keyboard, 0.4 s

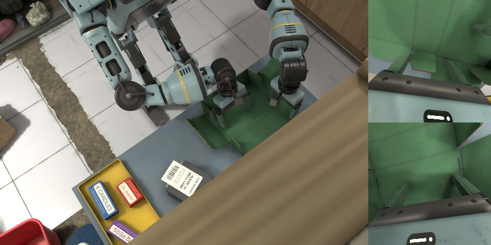R 129 1116 525, 26 90 -34, -80 0 -60, 108. L 297 1092 549, 6 100 -6, -60 8 80, 91. Base. Camera 1914, -5 91 41, 100 6 0

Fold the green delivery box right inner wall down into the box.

R> x2 L> a17 r29 w20 i4 j4 z5
